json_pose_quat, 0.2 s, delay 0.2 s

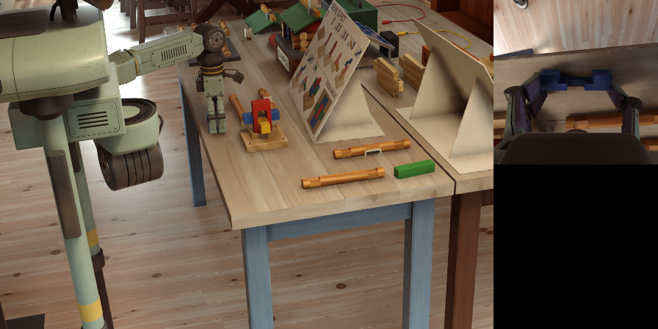R 477 538 13, -1 0 -100, 10 99 0, 95. Base. Camera 227 -1412 852, 15 88 -45, 98 -20 -7
{"arm": {"position": [0.477, 0.538, 0.013], "rotation": [0.004, -0.050, -0.999, 0.000], "gripper": 0.095}, "base": [0.000, 0.000, 0.000]}

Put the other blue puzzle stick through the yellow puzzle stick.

{"arm": {"position": [0.477, 0.538, 0.039], "rotation": [0.004, -0.055, -0.998, 0.000], "gripper": 0.087}}
